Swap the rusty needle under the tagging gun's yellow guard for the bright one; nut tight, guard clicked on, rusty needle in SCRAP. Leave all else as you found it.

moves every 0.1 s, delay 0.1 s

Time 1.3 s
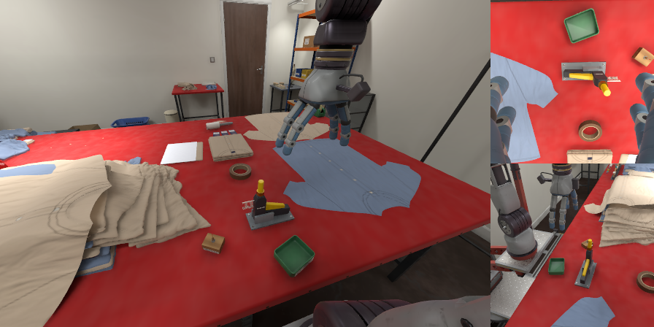C533 R538540337500600500404500471126t518426647i518574647m482574647r482426647e540468243

hold
B500505500
B500518500
B500532500
B500539500
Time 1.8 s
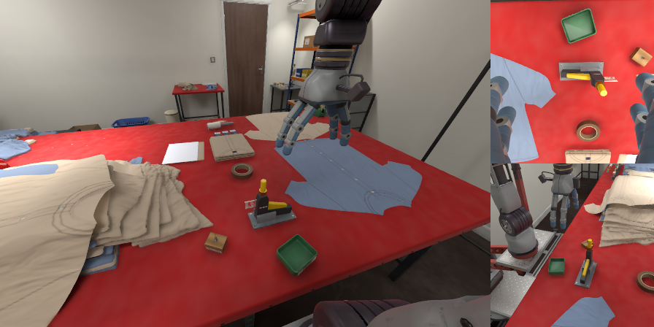C534 R536544337499600500404499472126t518426647i518574647m482574647r482426647e540472244

B500533500
B500518500
hold
hold
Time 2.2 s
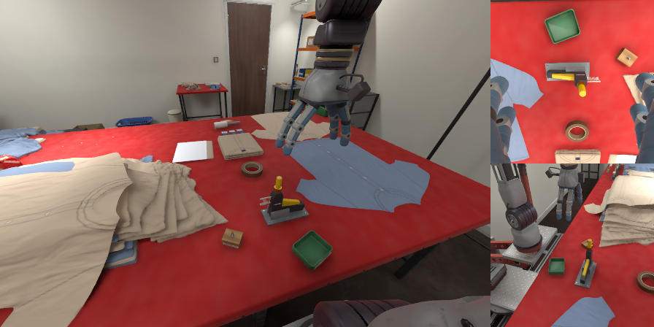C534 R538545336500600500404500472126t518426647i518574647m482574647r482426647e540473243

hold
hold
hold
R495508508500502500500t500501500i500499500m500499500r500501500
R491517516500505500500t500505500i500495500m500495500r500505500
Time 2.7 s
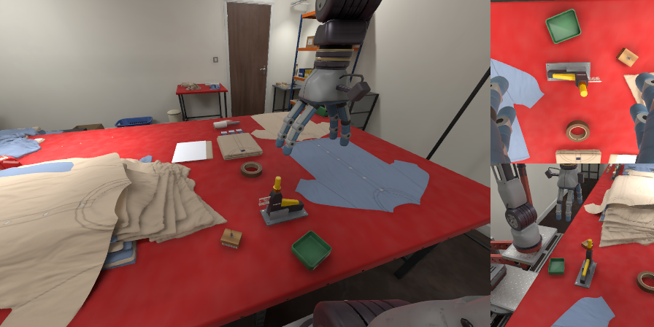C534 R540547338500600500404500471126t518426647i518574647m482574647r482426647e543476245

R486527525500508500500t500508500i500492500m500492500r500508500
R484531528500509500500t500510500i500491500m500491500r500509500
R482535531500510500500t500510500i500490500m500490500r500510500
R482536530500510500500t500508500i500490500m500490500r500510500
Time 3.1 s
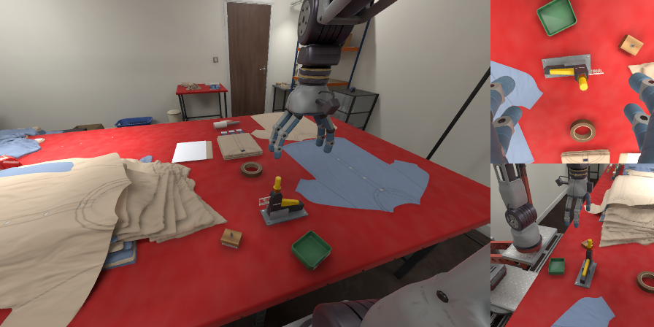C534 R535557347500600500402500480115t518435647i518565647m482565647r482435647e543475256

R483536529501510500500t500506500i500489500m500489500r500511500
R485536526501509500500t500505500i500489500m500489500r500511500
R490532517501507500500t500506500i500489500m500489500r500511500
R495527508t500507500i500489500m500489500r500511500
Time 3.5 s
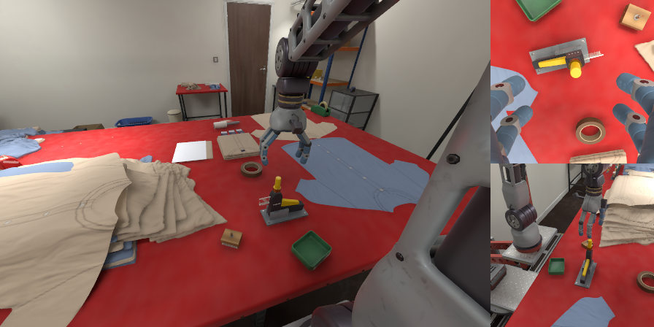C534 R528573359500600500400500495089t518445647i518550647m482550647r482450647e540476275

R499515501t500508500i500489500m500489500r500511500
R500506500t500508500i500489500m500489500r500511500
Rt500508500i500489500m500489500r500511500
Rt500508500i500489500m500489500r500511500
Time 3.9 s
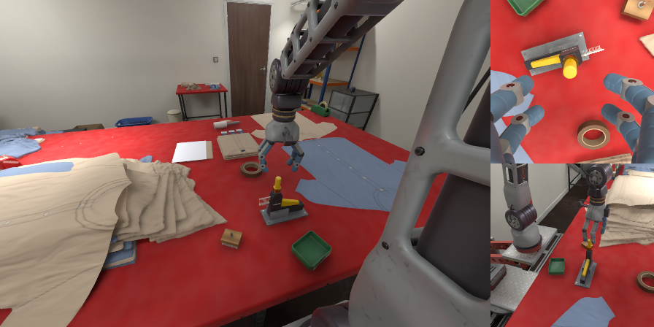C534 R527579360500600500400500497066t518455647i518537647m482537647r482463647e540476276

Rt500508500i500488500m500488500r500512500
Rt500509500i500494500m500494500r500506500
Rt500510499i500495499m500495499r500505499
Rt500511500
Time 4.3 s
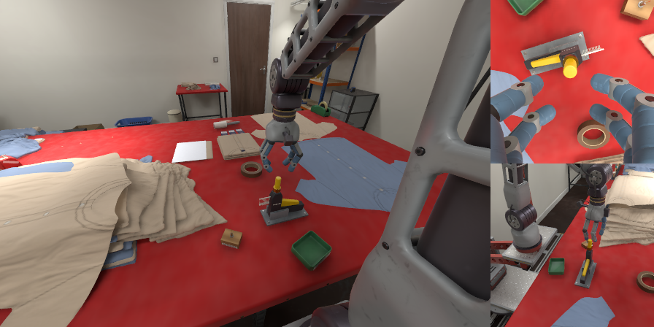C534 R527579361500600500400500497044t518466647i518526647m482526647r482474647e540476276

Rt500503499i500493498m500493498r500507498
Rt500512496i500479493m500479493r500521493
R500501500t500502500i500500501m500500501r500500501
R501508500t500505500i500497500m500497500r500503500
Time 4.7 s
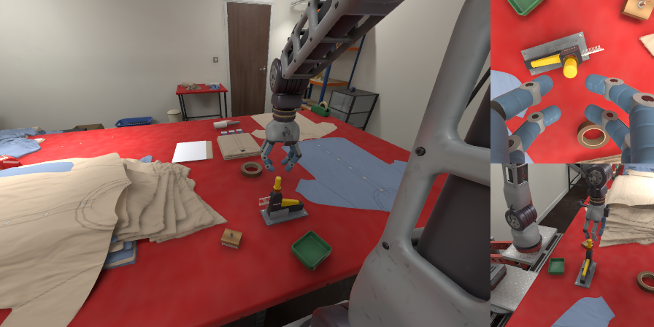C534 R527578360500600500400500497019t518478645i518513643m482513643r482487643e540476276

R502517500t500498502i500511503m500511503r500489503
R502523500
R501524499
R500523500
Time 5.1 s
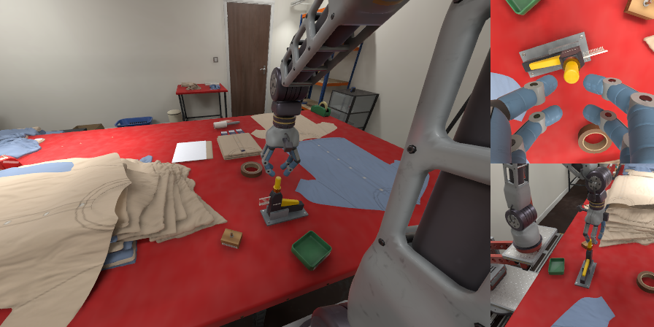C534 R528585360500600500400500497029t518477646i518522646m482522646r482478646e539477280

R500520500
R500512500
R500505500
hold
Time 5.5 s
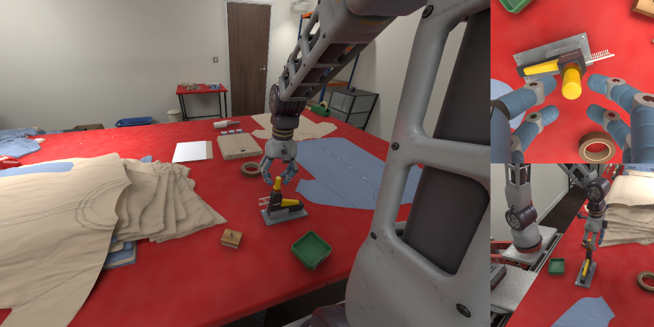C534 R528592360500600500400500497031t518477647i518523646m482523646r482477646e539478283

hold
Rt500501500i500499500m500499500r500501500
Rt500505500i500496500m500496500r500504500
hold
Rt500505500i500496500m500496500r500504500
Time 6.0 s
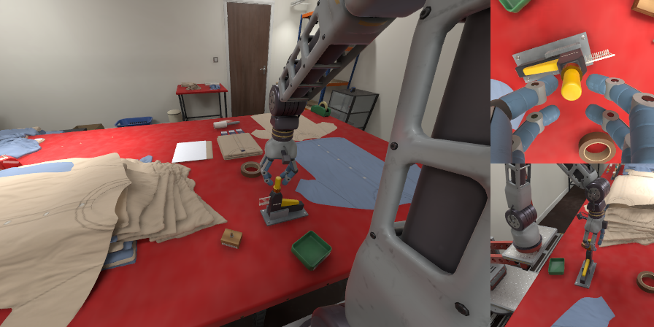C534 R528592361500600500400500497024t518481647i518521646m482521646r482479646e539478283

Rt500505500i500496500m500496500r500504500
Rt500505500i500496500m500496500r500504500
Rt500505500i500496500m500496500r500504500
Rt500500499i500496500m500496500r500504500
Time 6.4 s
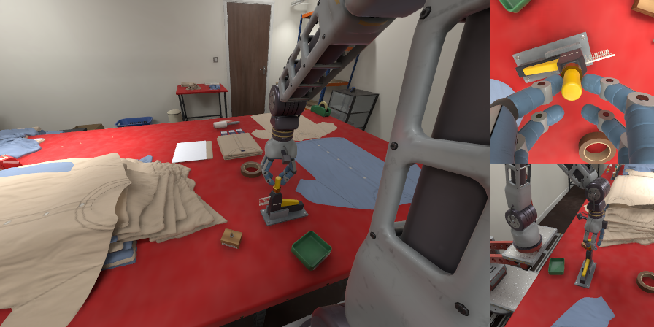C534 R528592361500600500400500497016t518485647i518517646m482517646r482483646e539478283

Rt500499499i500496500m500496500r500504500
Ri500501500m500496500r500504500
Ri500501500m500496500r500504500
Rm500496500r500504500
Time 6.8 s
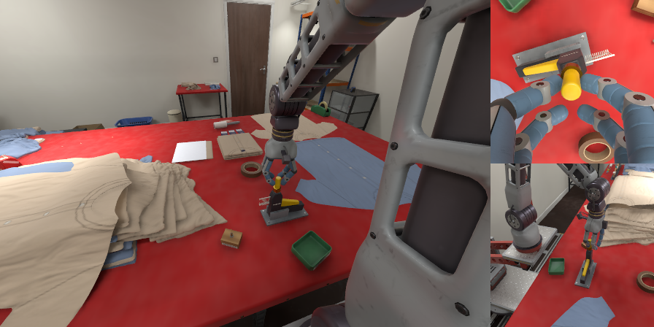C534 R528592361500600500400500497017t518484646i518516647m482512646r482488646e539478283

Rm500496500r500504500
Rm500496500r500504500
Rm500495500r500505500
Rt500503499i500494498m500495498r500505498
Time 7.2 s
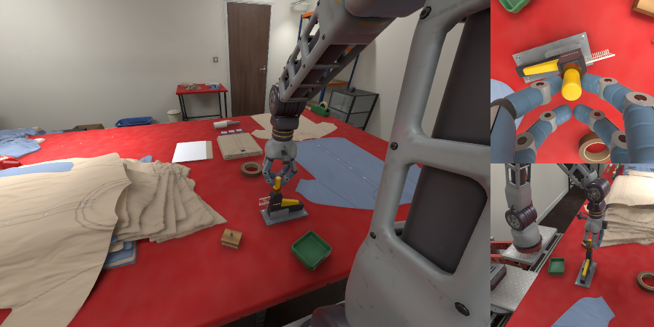C534 R528592361500600500400500497017t518484646i518516647m482508646r482492646e539478283

Rt500516493i500475489m500478488r500522488
Rt500527486i500461477m500464474r500536474
R500499500t500531482i500458471m500460468r500540468
R500494500i500458471
R500488500
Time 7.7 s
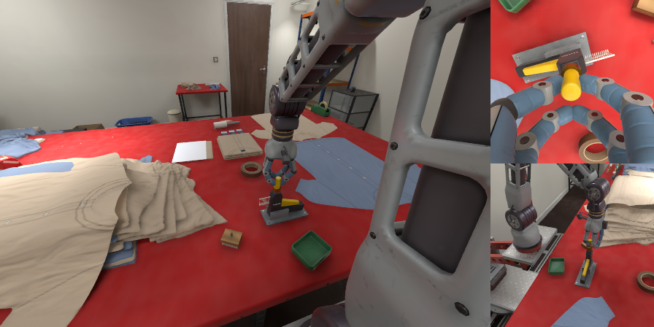C534 R528592360500600500400500497011t518486646i518513646m482505645r482495645e539478283

R500482500
R500481500
R500477500
R500475500
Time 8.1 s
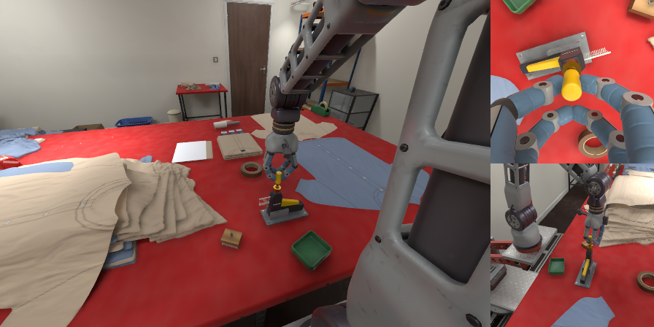C534 R527586361500600500400500497010t518487645i518513646m482505645r482495645e539477280

R500481500
hold
hold
hold
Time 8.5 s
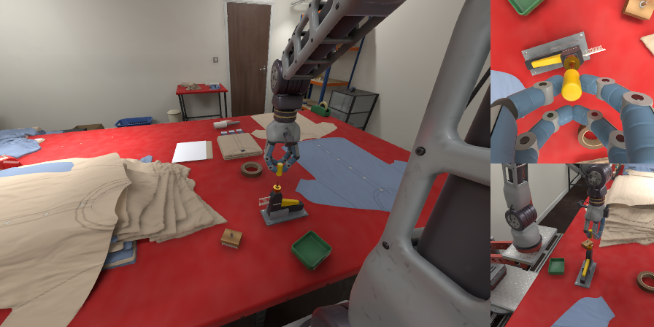C534 R527579360500600500400500497010t518487645i518513646m482505645r482495645e540476276

R507503512t500528484i500461474m500463472r500537472
R513508525t500524487i500465479m500468477r500532477
R518520534t500521489i500469482m500471481r500529481
R518531535t500519491i500471485m500473484r500527484
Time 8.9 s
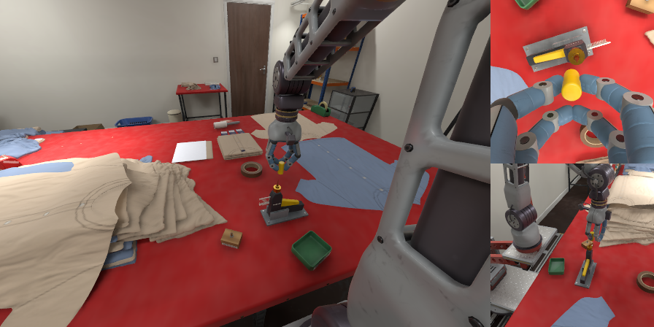C534 R531581367500600500400500497011t518486645i518513646m482505645r482495645e540478285

R517542532500500500500t500518492i500473486m500475485r500525485
R515547527t500517492i500475487m500476486r500524486
R512550522500500500500t500517493i500476488m500477487r500523487
R510552519t500516493m500478488r500522488
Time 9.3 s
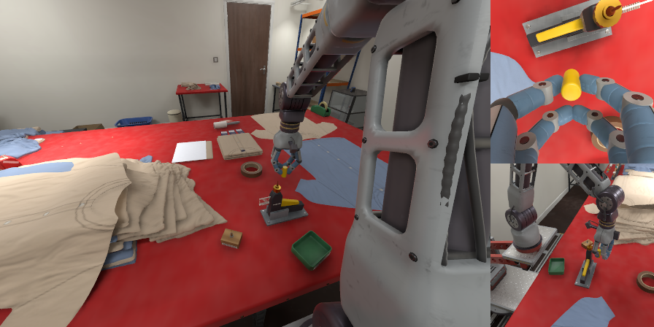C534 R537596378500600499400500497011t518486646i518513646m482505645r482495645e541483299

R507553515i500477489m500479488r500521488
R506553512t500516493i500478489
R505547508
R503539504
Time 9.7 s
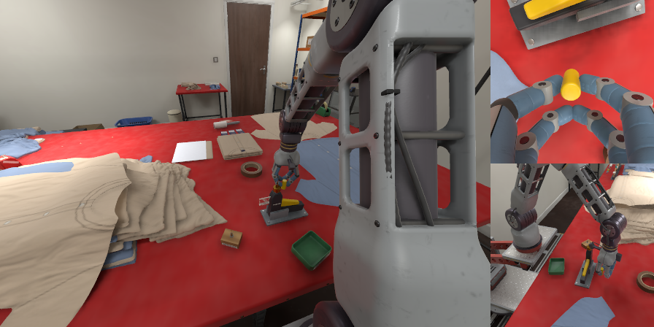C534 R540619385500600499400500497012t518486646i518513646m482505645r482495645e542494319

R501526501i500478490
R500516501m500480489r500520489
R500506500
R499502500t500515493
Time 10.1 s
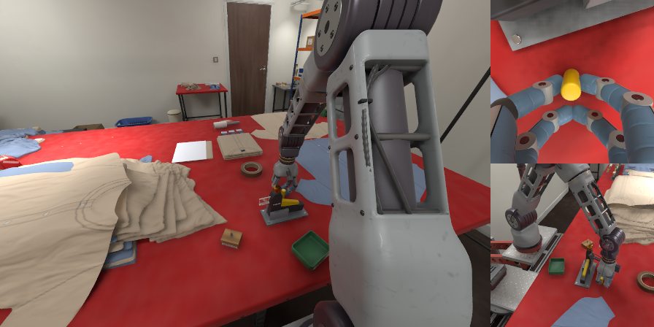C534 R541629386500600499400500497012t518486646i518513646m482505646r482495646e542497323

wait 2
Rt500512495i500484493m500484492r500516492
Rt500504499i500494498m500494498r500506498
Rt500499500i500500501m500501500r500499500
Ri500501500
Rm500500499r500500499
R500498500t500500499i500501499m500500499r500500499
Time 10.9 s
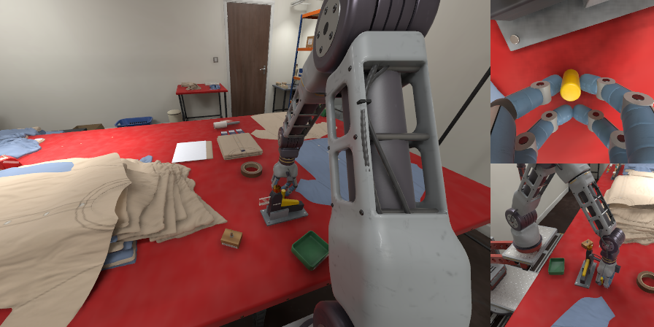C534 R541629386500600499400500497015t518484646i518515647m482507646r482493646e542497324

R500487500t500497500i500503500m500502500r500498500
R500474500t500492500i500507500m500508500r500492500
R500466499500504500500t500490501i500510501m500516501r500484501
R500465497500509500500t500492500i500508500m500515500r500485500
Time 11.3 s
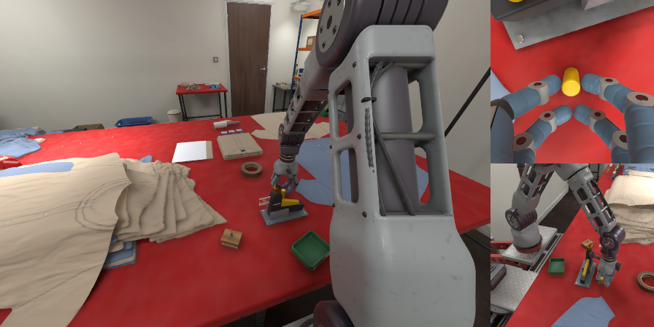C534 R541623386500600500400500498026t518478646i518520646m482512646r482488646e542493318

R499465493500515500500t500497500i500504500m500511500r500489500
R498464490500519500500m500505500r500495500
R497465488500521500500t500502500
R497465487500521500500
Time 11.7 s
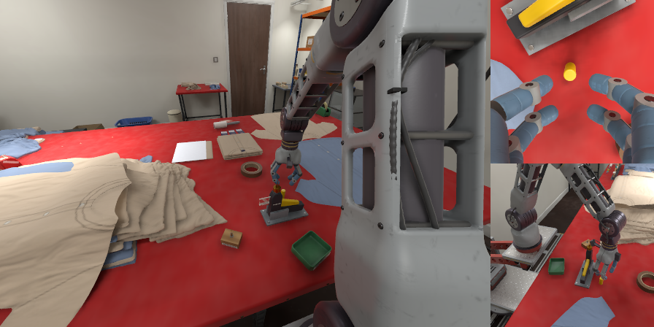C534 R540608383500600500402500520036t518473646i518525647m482525646r482475646e542487308

R496466485500520500500
R494467482499520500500
R493469479499520500500
R492472477500521500500
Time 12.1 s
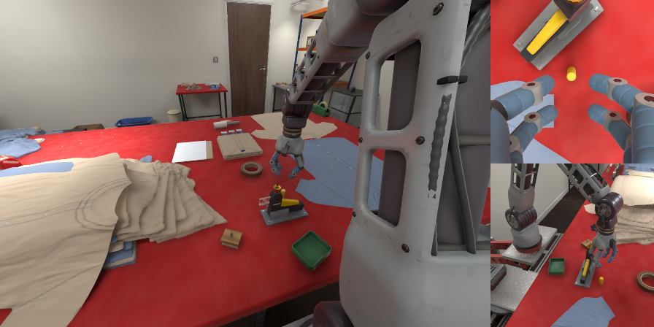C534 R539596377500600500410500544035t518475646i518525647m482525646r482475646e541483299

R490475474500521500500
R488479472500520500500
R487487470500519500500
R487498471499518500500
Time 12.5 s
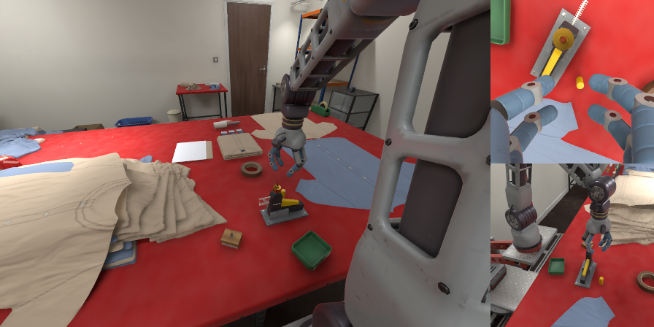C534 R534585365500600500429500570035t518475646i518525647m482525646r482475646e540477281

R492515481499512501500
R497528492
R500533499500501500500
R500529500
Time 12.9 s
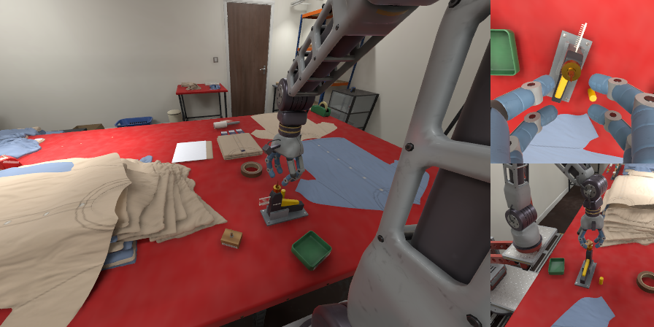C534 R531592359499600500439500580035t518475646i518525647m482525646r482475646e540478282

R500518500
R500507500
hold
hold
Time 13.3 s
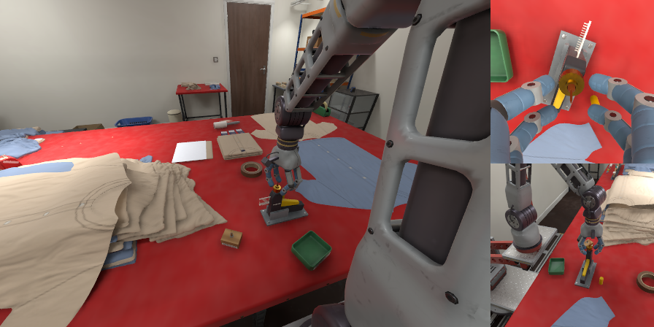C534 R531598359500600500440500580035t518475646i518525647m482525646r482475646e540478285

R500500500t500503500i500497500m500497500r500503500
Rt500506500i500493500m500494500r500506500
Rt500509500i500490500m500491500r500509500
Rt500502500i500498500m500499500r500501500
Rt500508497i500488495m500489496r500511496
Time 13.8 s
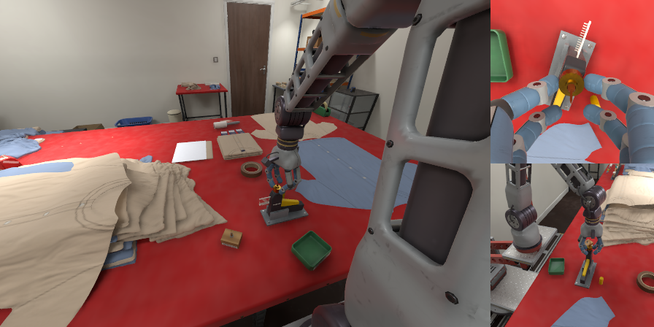C534 R531598359500600500439500580022t518481647i518519647m482518646r482482646e540478285

Rt500520491i500472486m500473487r500527487
Rt500530484i500459474m500461476r500539476
Rt500530483i500459474m500470480r500530480
R499500501500494500500t500532482i500457472m500471481r500529481
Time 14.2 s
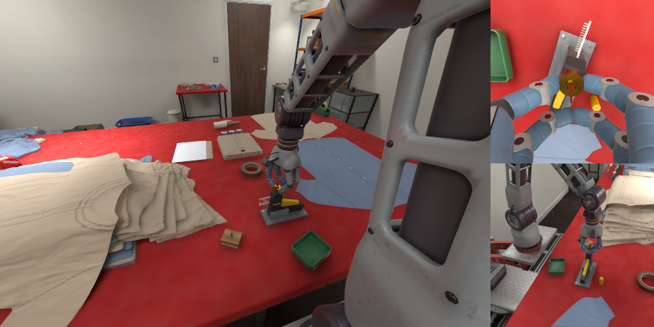C534 R531598359500600500440500580018t519483645i518517645m482505640r482495640e540478285

R498499503500482500500t500531483i500457473
R496499504500467500500
R494499504500455501500
R492499504500449501500
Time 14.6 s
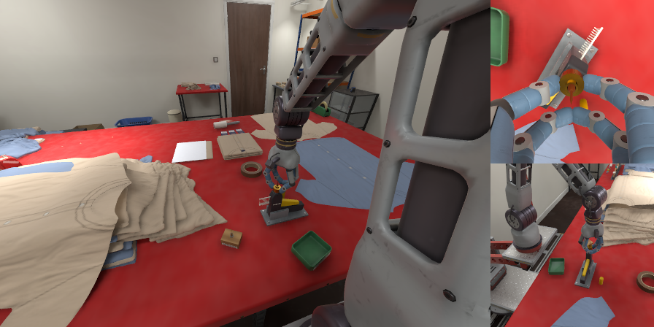C534 R530598360500600500418500557018t519483645i518517645m482505641r482495641e539478286

R492499503500447500500
R491499501500446500500
R491499499500446500500
R492499498500446500500
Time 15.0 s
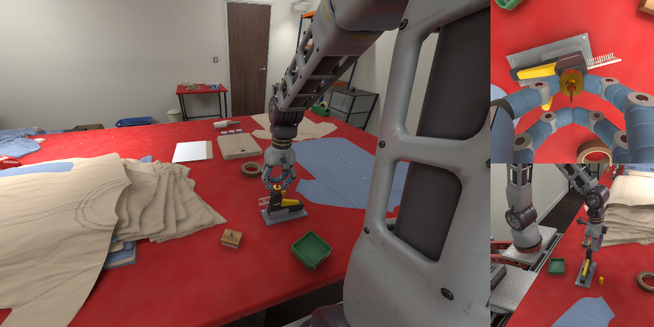C534 R527598360500600500403500477018t519483645i518517645m482505641r482495641e538479287

R493499496500446500500
R494499495500446500500
R495499494500446500500
R496499493499446500500
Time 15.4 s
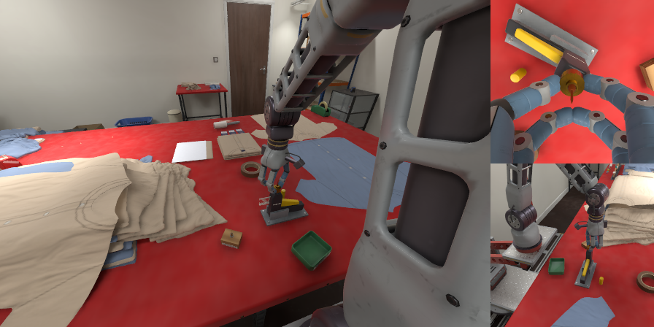C534 R524598358500600500445500416018t519483645i518517646m482505641r482495641e538478285

R497499493499446500500
R499499494500458500500
R500499497500478500500
R500499499500493500500
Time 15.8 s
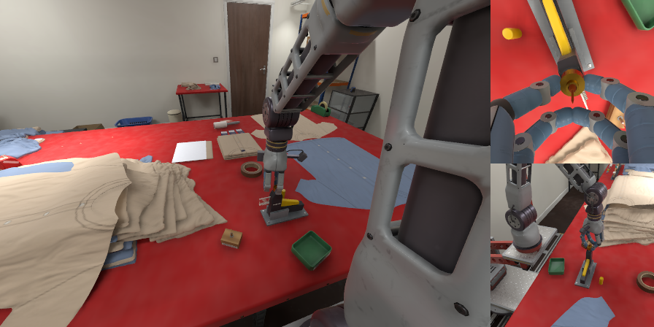C534 R523598356500600500499500400018t519484645i518517646m482505641r482495641e538478284

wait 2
Rt500516493i500475489m500484492r500516492
Rt500501500i500499500m500499500r500501500
Rt500499500i500501500m500500499r500500499
R500500501500503500500m500500499r500500499
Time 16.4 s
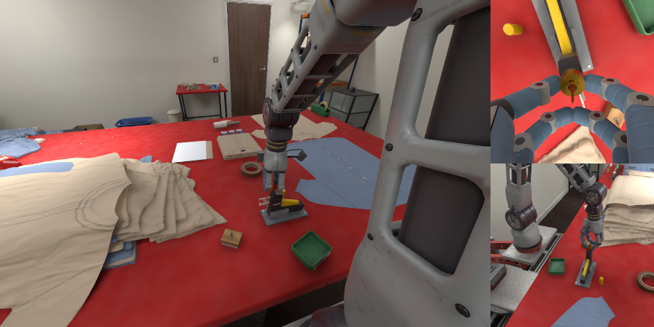C534 R523598356500600500500500400021t519482646i518519647m482506642r482494642e538478284

R501500502500515500500t500500499m500500499r500500499
R501500504500529500500t500499500i500500499
R502500507500544500500t500496500i500503500m500503500r500497500
R504500508500555500500t500496500i500503500
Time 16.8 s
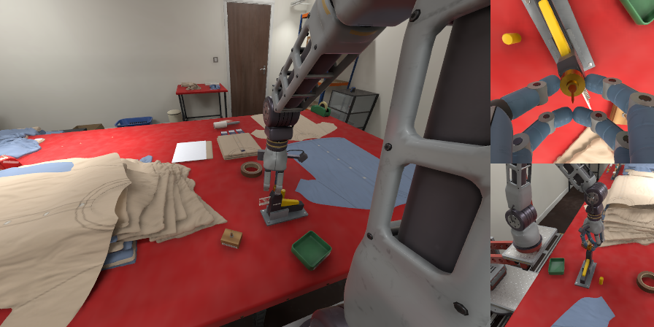C534 R523598357499600500473499404024t519481646i518520646m482507642r482493642e538478285

R506500507500561499500
R507500506500562499500t500499500m500508503r500492503
R508501505500562500500t500500501m500510504r500490504
R509500503500562500500m500510504r500490504
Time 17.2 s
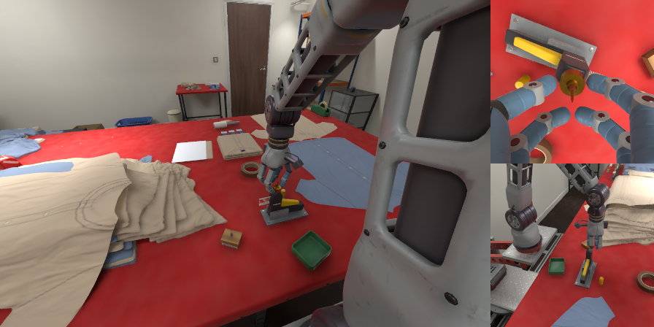C534 R525598360500600500415500447030t519477646i518523646m482511642r482489642e538479286

R509500500500562500500m500507502r500493502
R509500498500562500500m500505501r500495501
R509500496500562500500t500499500
R508500495500562499500
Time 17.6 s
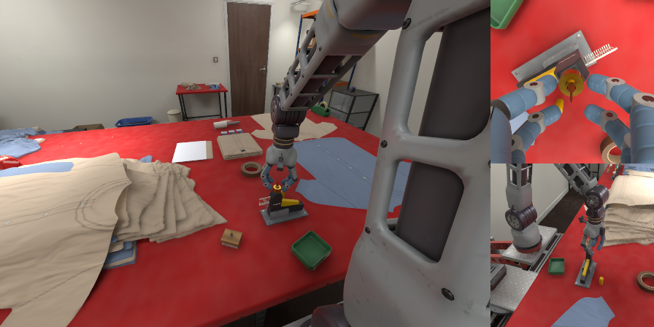C534 R529598360499600500405499530030t519477647i518523646m482522646r482479646e539479286

R507500494500562499500
R505500493500562500500
R503500491500562500500
R501500490500561500500
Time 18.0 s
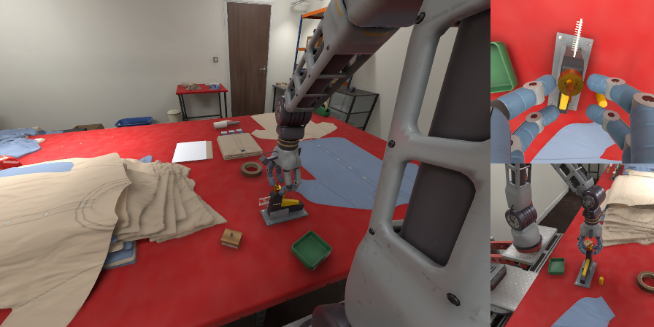C534 R532598357499600500472500596031t519476647i518523646m482523646r482477646e540478283

R499500491500561500500
R497500491500562500500
R495500492500562500500
R493499493500562500500
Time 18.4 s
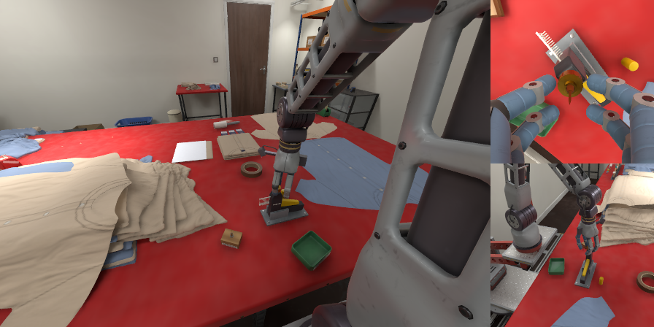C534 R532598354499600500545500589031t519476647i518523646m482523646r482477646e540477281

R492500495500562500500
R491500496500562500500
R491500499500562500500
R491500501500562500500
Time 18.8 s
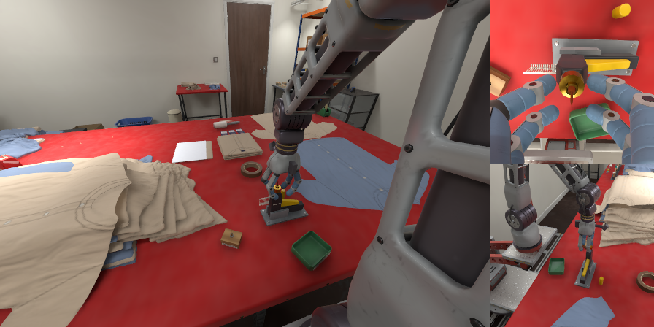C534 R529598352500600500597500523031t519476647i518523646m482523646r482477646e539477279

R491500503500562500500
R491500504500562500500
R493500506500562500500
R495500507500558500500
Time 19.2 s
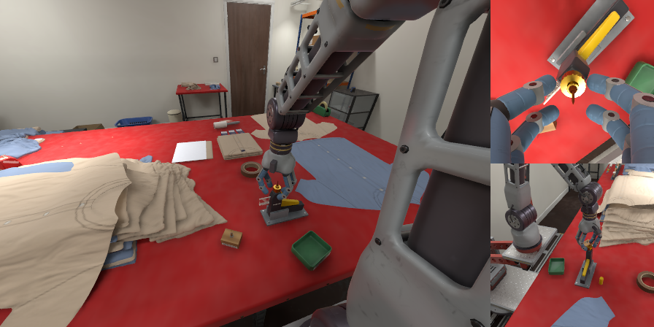C534 R525598353500600500581500441031t519476647i518523646m482523646r482477646e538477280

R497500505500538500500
R498500501500516500500
hold
R500500500
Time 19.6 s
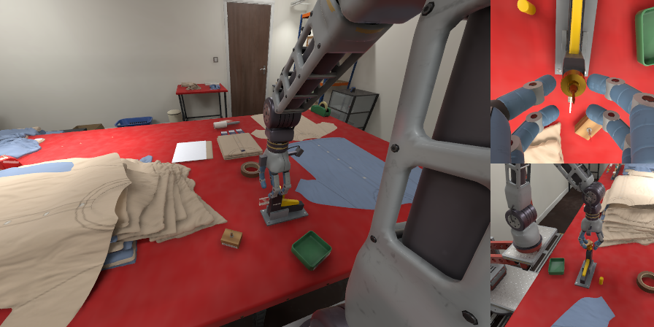C534 R524598354500600500537500407031t519476647i518523646m482523646r482477646e538478282

hold
hold
Rt500503500i500497500m500497500r500503500
Rt500507500i500494500m500494500r500506500
Rt500505500i500496500
